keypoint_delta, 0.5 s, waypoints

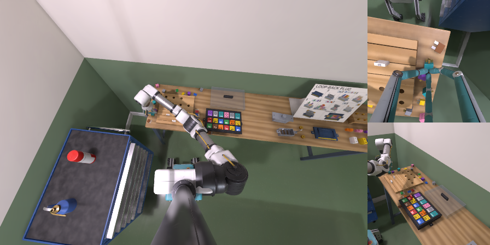R -267 1037 494, -1 99 15, -88 -8 46, 5, tips 0 -9 200, 7 4 199, -8 4 200. Base. Camera 1082, 0 93 36, 100 0 0

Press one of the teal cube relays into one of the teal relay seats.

R487515493505500503497499507t500500500i500500500m500500500 B500500500
